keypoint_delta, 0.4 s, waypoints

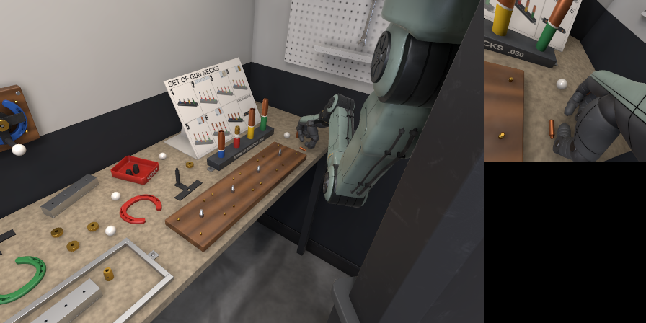R 284 627 1036, -2 100 5, -32 -5 95, 8, tips 22 37 129, 24 75 131, 8 53 89, -14 49 79. Base. Camera 644, 3 57 82, 100 -5 0

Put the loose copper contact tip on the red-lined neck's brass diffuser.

R494495493494501506520501499t500500500i500499500m500500500r500500500 B500500500
